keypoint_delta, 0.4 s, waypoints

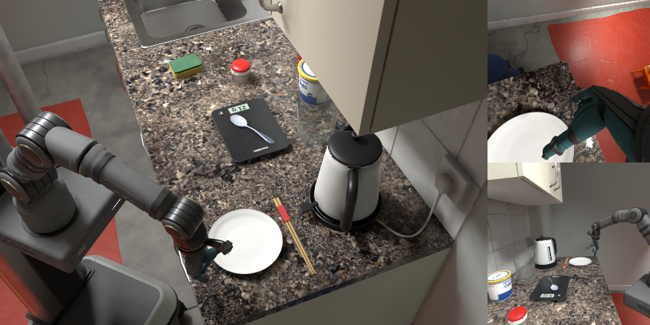R -99 984 550, 50 74 45, -55 67 -49, 59, tips 13 -9 104, 13 89 104, 5 37 65. Camera 1055, -3 76 65, 100 4 0

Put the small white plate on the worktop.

R507498503486509503500497501t500508500i500495501m500501498
